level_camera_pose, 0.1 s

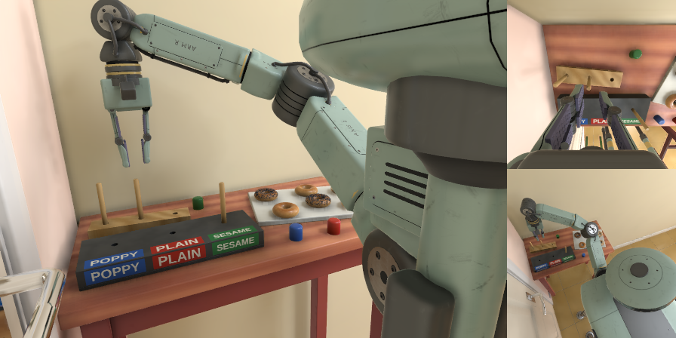R -241 142 637, 1 100 -1, 92 0 38, 26. Base. Camera 307, -1 27 96, 100 4 0
R440535409501600499592500538026 B500500500

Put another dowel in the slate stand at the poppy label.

R437539410500600500593500538026
